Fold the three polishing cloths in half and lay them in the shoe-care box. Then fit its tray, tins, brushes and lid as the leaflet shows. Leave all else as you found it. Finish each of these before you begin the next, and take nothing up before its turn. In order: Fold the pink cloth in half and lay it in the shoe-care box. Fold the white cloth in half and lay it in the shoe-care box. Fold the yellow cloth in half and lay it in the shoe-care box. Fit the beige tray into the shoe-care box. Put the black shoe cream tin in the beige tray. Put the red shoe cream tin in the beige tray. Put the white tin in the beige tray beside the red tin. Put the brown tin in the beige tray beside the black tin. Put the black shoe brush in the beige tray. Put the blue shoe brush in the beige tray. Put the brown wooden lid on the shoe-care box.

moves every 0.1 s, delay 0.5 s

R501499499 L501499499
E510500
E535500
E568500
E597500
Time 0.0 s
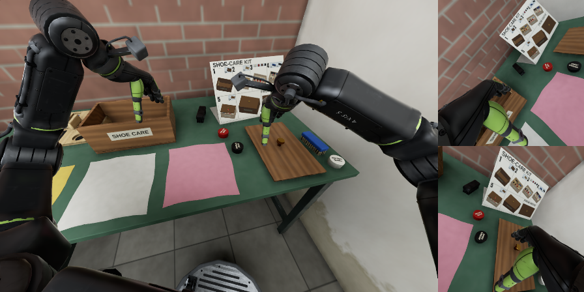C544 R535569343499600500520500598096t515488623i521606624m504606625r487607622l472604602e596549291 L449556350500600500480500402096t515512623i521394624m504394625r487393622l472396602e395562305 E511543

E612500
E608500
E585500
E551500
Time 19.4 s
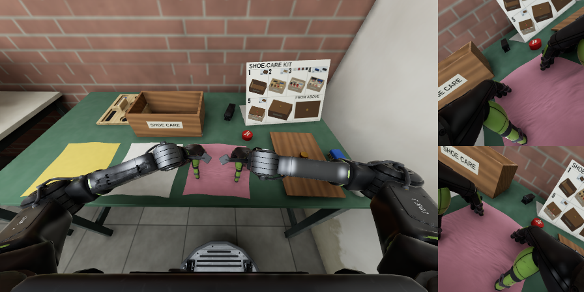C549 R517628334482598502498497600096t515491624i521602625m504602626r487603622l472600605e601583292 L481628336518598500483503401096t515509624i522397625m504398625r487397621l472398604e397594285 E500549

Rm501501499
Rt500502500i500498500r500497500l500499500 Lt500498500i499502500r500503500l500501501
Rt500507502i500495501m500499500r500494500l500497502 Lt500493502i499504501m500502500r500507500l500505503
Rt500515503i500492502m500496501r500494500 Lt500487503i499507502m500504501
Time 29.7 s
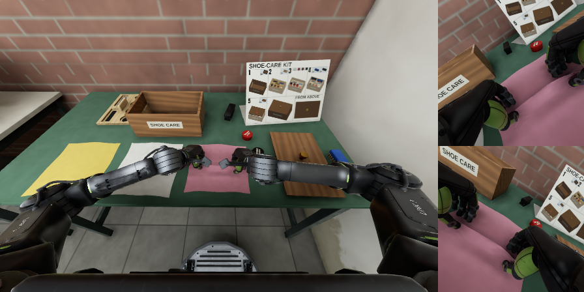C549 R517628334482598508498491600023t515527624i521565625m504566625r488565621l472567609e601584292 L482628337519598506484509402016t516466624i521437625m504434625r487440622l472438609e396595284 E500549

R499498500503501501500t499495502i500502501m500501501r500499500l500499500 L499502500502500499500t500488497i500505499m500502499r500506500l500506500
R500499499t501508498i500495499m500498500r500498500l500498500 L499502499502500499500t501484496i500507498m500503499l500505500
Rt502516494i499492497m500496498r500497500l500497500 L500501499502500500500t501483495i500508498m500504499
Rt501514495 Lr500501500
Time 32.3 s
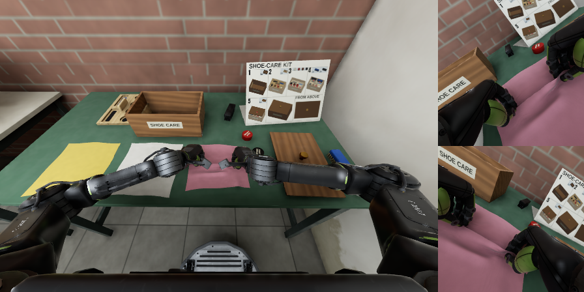C549 R517628337482597513499487599000t516543622i521557625m504558624r487555622l472555609e601585291 L481628338519598511484514402000t516454621i521445625m504445624r487446622l472445610e396595283 E500549

L501503500t500504500m500497500l501495500
L500504499r500497500
L500505499
hold
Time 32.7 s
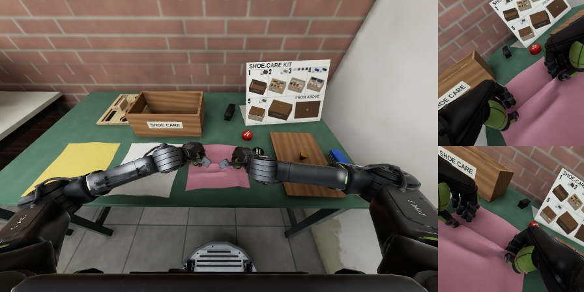C549 R517628337482597513499487599000t516543622i521557625m504558625r487555622l472555609e601585291 L482626339516598508479512403018t515469624i521436625m504436625r487437622l472435610e396593285 E500549

L500501499t500498500i500501500m500502500r500502500l500501500
Lt500497500m500501500r500506500l500505500
R500500499500500500500 L500501500t500499500m500502500r500503500l500501500
L500501501501500500500t500497500r500504500l500504500
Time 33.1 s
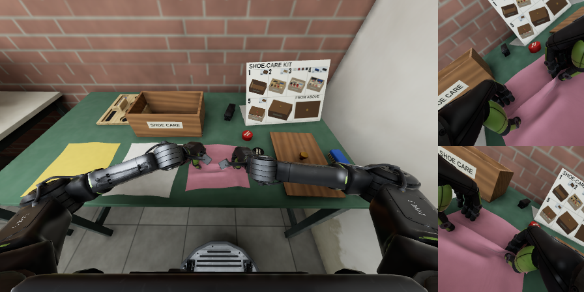C549 R517628337482597513499487599000t516543622i521557625m504557625r487555622l472555609e601585291 L482627339516599506479509403035t515478624i521428625m504428625r487428622l473426610e397593285 E500549

L500501502t500499500r500501500l500501500
L499502502502500500500t500499500i500504500m500504500r500502500l500503500
Lt500499500m500505500r500503500l500503500
L500502501502499500500i500504500m500505500
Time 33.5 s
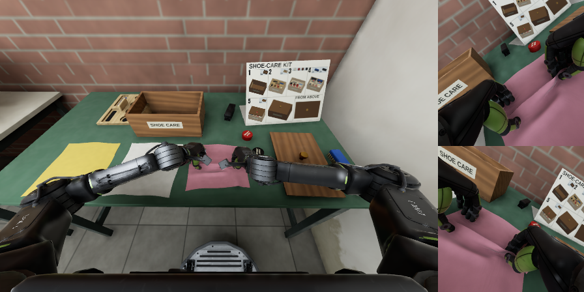C549 R517628337482597513499487599000t516543622i522557625m504557625r487555622l472555609e601585292 L482628339516599506479509403034t515478624i521428625m504429625r488429622l473427610e397593285 E500549

L500502501i500504500
L500503501502500500500t500493499i500501500r500503500l500504499
Lt500496500r500501500l500501500
L499503500t500492499i500501500m500501500r500504500l500504500
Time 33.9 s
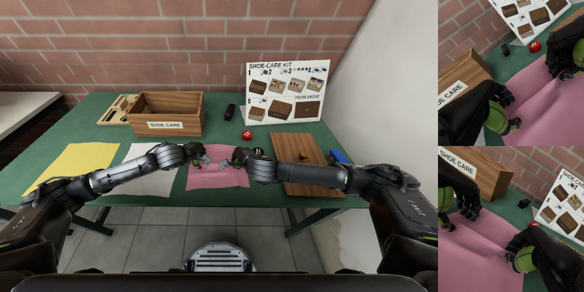C549 R517628337482597513499487599000t516543622i522557625m504557625r487555622l472555609e601585292 L482628340516598507479510403035t515481625i521429625m504431625r488433622l473430610e397593285 E500549

Lt500486498i500505499m500503499l500503500
Lt499496500i500501501m500499500r500498500l500499500
Lt500492499i500501500m500502500r500502500l500502500
Lt500488498i500504499m500504499r500503500l500503500
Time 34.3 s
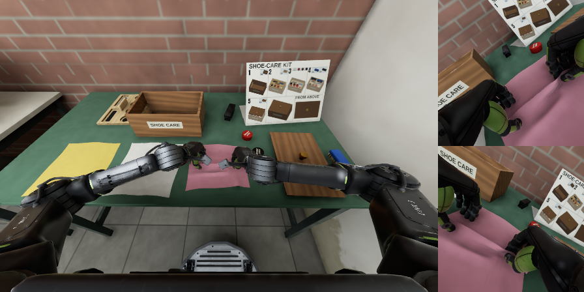C549 R517628337482597513499487599000t516543622i522557625m504557625r487555622l472555609e601585292 L482628340517598508479512403032t515482625i521434625m504436625r488436622l473434609e397593285 E500549

Lt499494500i500499500m500499500r500498500l500497500
Lt500495500i500502500m500501500r500503500l500503500
L500501500t500491498i500505499m500502500r500504500
Lt500498500i500499500m500498500r500497500l500497500
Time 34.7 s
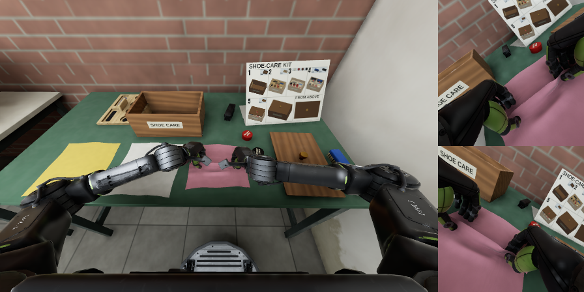C549 R517628337482597513499487599000t516543622i522557625m504557625r487555622l472555609e601585292 L482628340516598509479512403025t516477624i521437625m504437625r488439622l472437609e397593285 E500549

L500501500500500500500
Lt499502501i500495501
L500500500499500500500
L500500500498500500500t499501501
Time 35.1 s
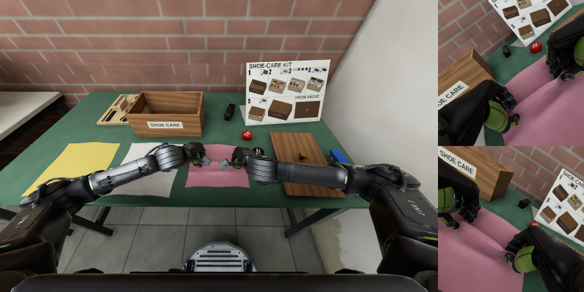C549 R517628337482598513499487599000t516543622i522557625m504557625r487555622l472555609e601585292 L482628340517598509479512403020t515472624i521437625m504438625r487438622l472436610e397594285 E500549

L500500500498500501500
L500500499498500501500t499501501
hold
L500500499499500500500t499502500
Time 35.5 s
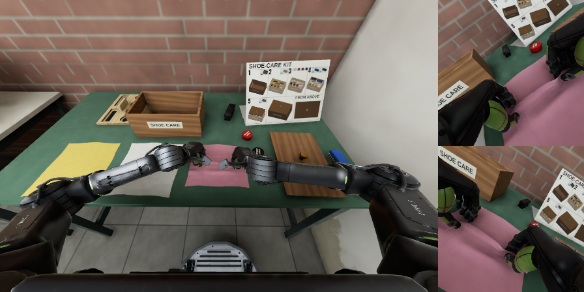C549 R517628337482598513499487599000t516543622i522557625m504557625r487554622l472555609e601585292 L482628340517598509479512403018t516470624i521436625m504436625r487436622l472434610e397594285 E500549

hold
L500500499499501500500
L500500499
hold
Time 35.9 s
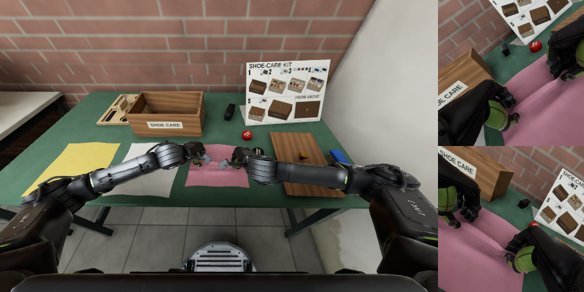C549 R517628337482598513499487599000t516543622i522557625m504557625r487554622l472555609e601585291 L482628340516599506479509403019t515470625i521436625m504436625r487435622l472433610e397593286 E500549

Lt499503500
hold
Lt499503501
hold
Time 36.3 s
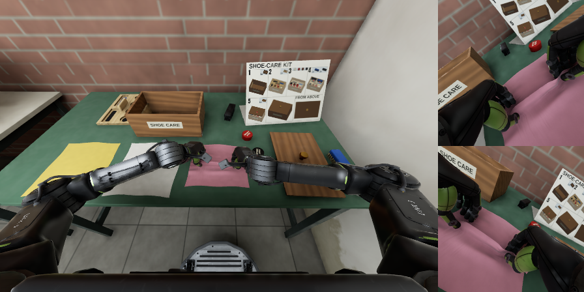C549 R517628337482598513499487599000t516543622i522557625m504557625r487554622l472555609e601585291 L482628340516599504478507403019t515470624i521436625m504436625r487435622l472433610e397593286 E500549

hold
L500500499501500500500t500499500i500501500r500506500l500506500
Lt500493498i500504499m500502500
L500500499501499500500t500497499i500501500m501500500r500504500
L500500499502499500500t500492498i500503499m500501499r500501500
L500500499503500500500t500498501i500503501m500504501
Lm500504501
L500499499m500504500
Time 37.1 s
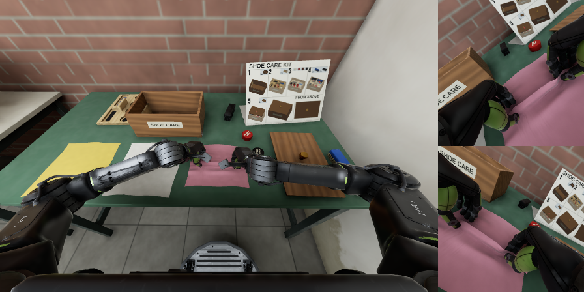C549 R517628337482597513499487599000t516543622i522557625m504557625r487554622l472555609e601585291 L482628340516599504478508403019t515470625i521436625m504436625r487437622l472435610e397593286 E500549

Lt500495499i500504499r500505500l501504500
Lt501488496i500507497m500503498r500506500l501505500
Lt501483494i499510496m500504498
hold
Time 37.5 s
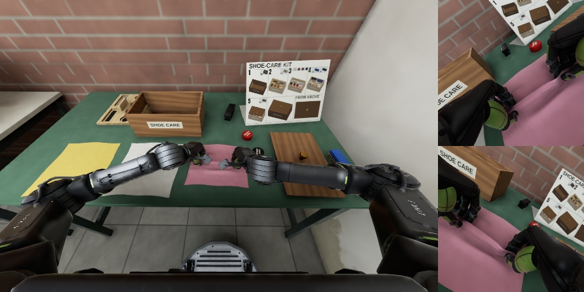C549 R517628337482598513499487599000t516543622i522557625m504557625r487554622l472555609e601585291 L482628340516598507479510403011t515464623i521439625m504438625r487441622l472439610e397593285 E500549

hold
Li500507498
Ll500501500
hold
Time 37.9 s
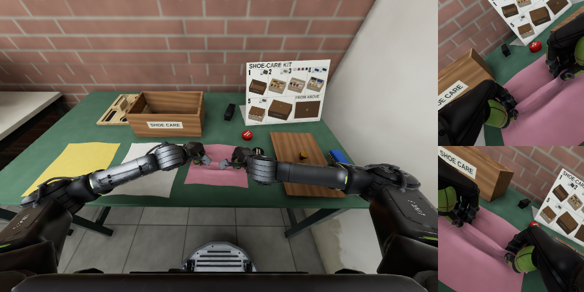C549 R517628337482597513499487599000t516543622i522557625m504557625r487554622l472555609e601585291 L482628340516598507479510403003t516461623i521443625m504442625r487444622l473442610e397593285 E500549

Li499508497m500503499r500501500
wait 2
R501497499 L500496499501500499500
R501493499 L500493499
R500488500500501500500 L500489499500499499500
R500485500 L500486500
R500484500500501500500 L500485499500500499500
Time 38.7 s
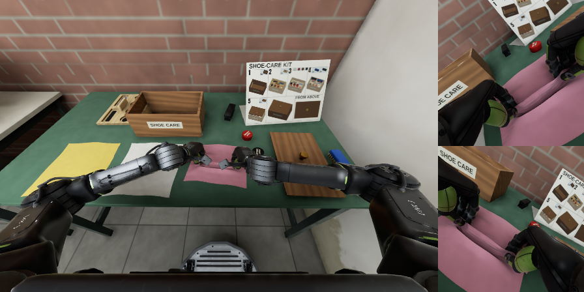C549 R517628337482598513499487599000t516543622i522557625m504557625r487554622l472555609e601585291 L482628340516598507479511403000t516458623i521444625m504444624r487447622l473445610e397593285 E500549

R500485499 L500485499e498492504
R500485499500501500500 L500485499501499499500e498491505
R500485499499501500500 L500485499e499494504
R500486499499501500500 L500486499500499499500
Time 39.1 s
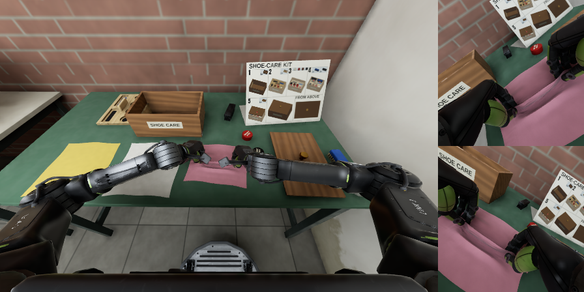C549 R517625337482598513500487599000t516543622i522557625m505557625r487553622l472555609e601584292 L482625340517598508480511403000t516458623i520444625m504444624r487447622l473445610e397593285 E500549

R500487500 L500488499
R500490500 L500491499500500499500
R500493499 L500493500
hold
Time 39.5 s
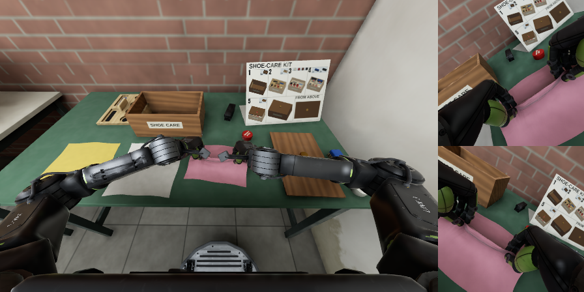C549 R517619337482598513501487599000t516543622i522557625m505557625r487553622l472555609e601581293 L482619340518598509480512403000t516458623i520444625m504444624r487447622l473445610e396590287 E500549

R500498499500501500500 L500498499
hold
hold
hold
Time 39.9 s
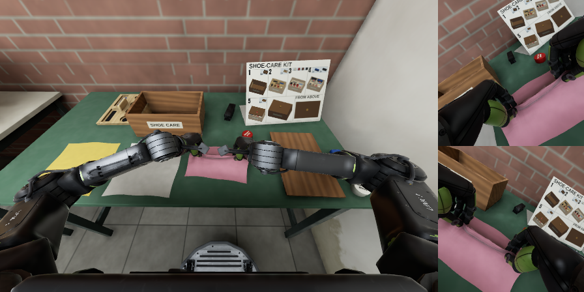C549 R517615337482598512502488599000t516543622i522557625m505557625r487553622l472555609e601579295 L482615340520598509481512403000t516458623i520444625m504444624r487447622l473445610e396588288 E500549

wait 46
R500493499 L500492499
R500486499 L500485499
R501479499 L501478499
R501474499 L500474499
R501471500 L500471499
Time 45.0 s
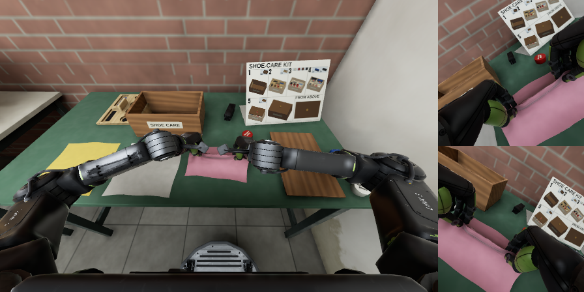C549 R517614337482598512503488599000t516543622i522557625m505557625r487553622l472555609e600578295 L482614340520598509481512403000t516458623i520444625m504444624r487447622l473445610e396588288 E500549

R500471499 L500471499
R500472500 L500472499
R500472501500499500500 L500472500
R501472503 L501472501500499500500e505483511
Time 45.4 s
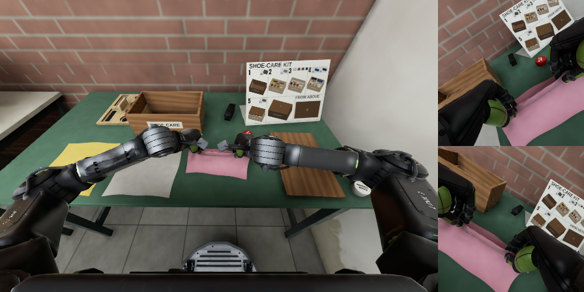C549 R517609337482598512503488599000t516543622i522557625m505557625r488553622l472555609e600576296 L482609340520598508481512403000t516458623i520444625m504444624r487447622l473445610e396586290 E500549

R501473504500498500500 L501472502500498500500
R501473505 L500472503500498500500
R501473507500498500500 L500472504500498500500
R500473508500497500500 L501473504500497500500
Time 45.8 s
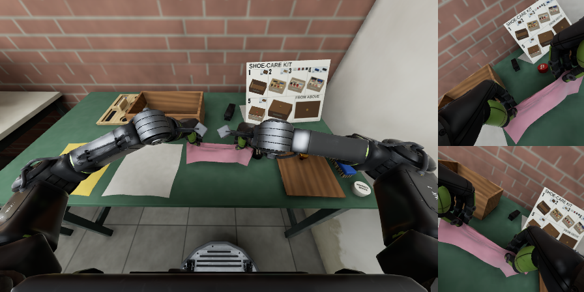C549 R517597337482598512503488599000t516543622i522557625m505557625r488553622l472555609e599570299 L481597340520598509481512403000t515458623i520444625m504444624r487447622l473445610e397581293 E500549

R500473508500497500500 L501473504500497499500
R501474507500497500500 L501473504500498500500
R501474507501497500500 L500473504500498500500
R501475507 L500475504500497500500
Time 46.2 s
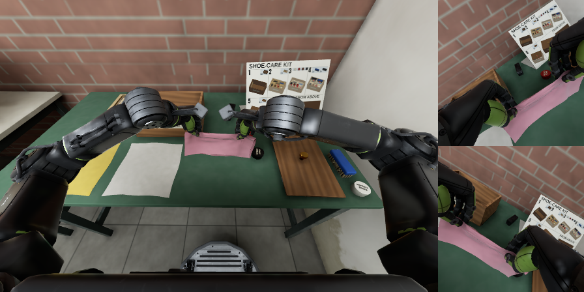C549 R517586339482598511501488599000t516543622i522557625m505557625r488553622l472555609e599563300 L482586341519598509483512402000t515458623i520444625m504444624r487447622l473445610e399574298 E500549

R501478507500498500500 L500478503
R501483505 L500483502500498500500
R500488503 L500488501
L500494500
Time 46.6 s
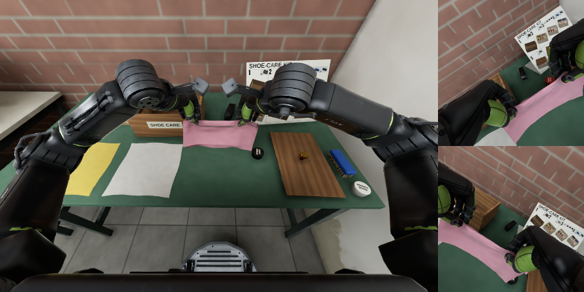C549 R517575342481598510496489599000t516543622i522557625m505557625r488553622l472555609e598557301 L482575344519598510487512402000t515458623i520444625m504444624r487447622l473445610e403568302 E500549

R500497499
hold
L500499499
hold
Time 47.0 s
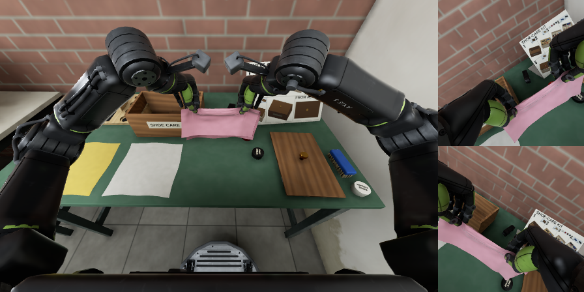C549 R518566346481598510493488599000t516543622i522557625m505557625r488553622l472555609e597552302 L482566346519598510490512401000t515458623i520444625m504444624r487447622l473445610e406562305 E500549

hold
hold
hold
R500499499500499500500
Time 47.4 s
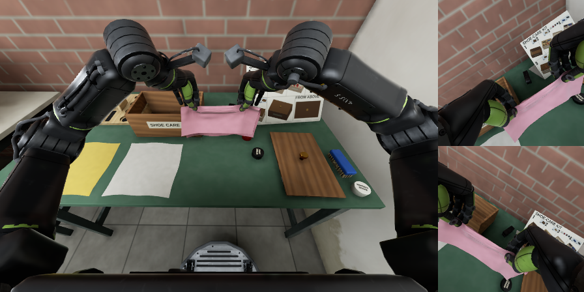C549 R518564346481598510493488599000t516543622i522557625m505557625r488553622l472555609e597552302 L482564346519598510491512401000t515458623i520444625m504444624r487447622l473445610e407562305 E500549

hold
hold
hold
hold
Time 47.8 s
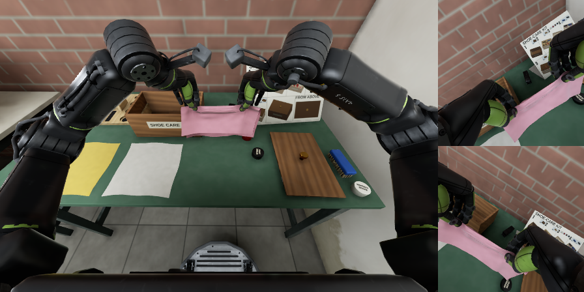C549 R518564346481598510493488599000t516543622i522557625m505557625r488553622l472555609e597552302 L482564346519598510491512401000t515458623i520444625m504444624r487447622l473445610e407562305 E500549

B500502500
B502510500
B505521500
B508533500
R493500500500500499500 B510543500
B511551499
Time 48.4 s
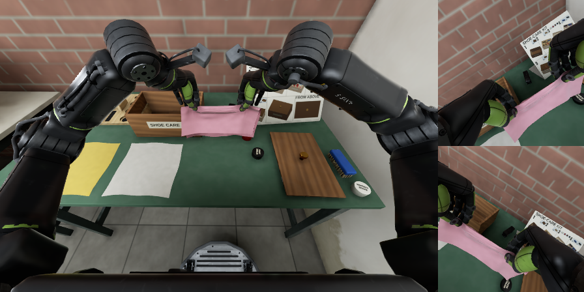C549 R518564346481598510493488599000t516543622i522557625m505557625r488553622l472555609e597552302 L482564346519598510491512401000t515458623i520444625m504444624r487447622l473445610e407562305 E500549

B513557499
R502498498 B514560499
B514561500
B513560500
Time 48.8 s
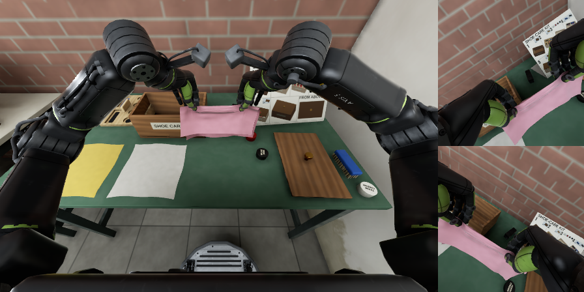C549 R517564346480597510493488599000t516543622i522557625m505557625r488553622l472555609e595552303 L481564346518598510491512401000t515458623i520444625m504444624r487447622l473445610e404562305 E500549

B512556499
B511550499
B509542500
B507532500
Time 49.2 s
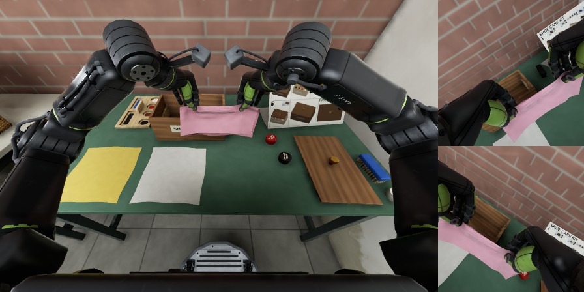C549 R518564346481598510493488599000t516543622i522557625m505557625r488553622l472555609e597552303 L482564346519598510491512401000t515458623i520444625m504444624r487447622l473445610e406562305 E500549

B505520500
B502509500
hold
hold
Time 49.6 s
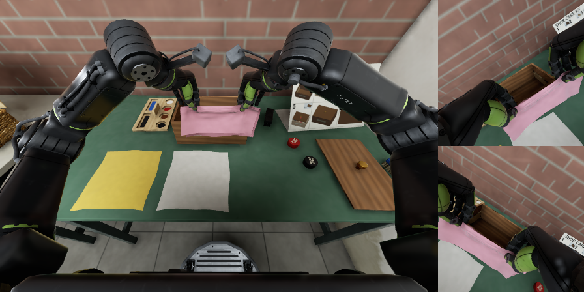C549 R518564346481598510493488599000t516543622i522557625m505557625r488553622l472555609e598552302 L482564346519598510491512401000t515458623i520444625m504444624r487447622l473445610e408562305 E500549

hold
hold
hold
hold
